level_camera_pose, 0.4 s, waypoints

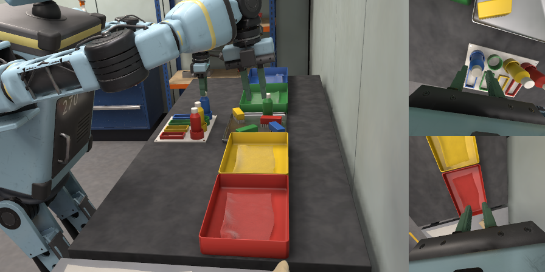R 97 299 922, 13 99 -3, 98 -13 -17, 24. L -42 487 1602, -1 100 2, -17 2 -99, 42. Base. Camera 618, -3 39 92, 100 8 0
R524575481513599497598487483024 L489622650499600502483502401042 B500500500

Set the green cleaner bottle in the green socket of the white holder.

R524575480513599497598487483024 L494615649499600502483502401042
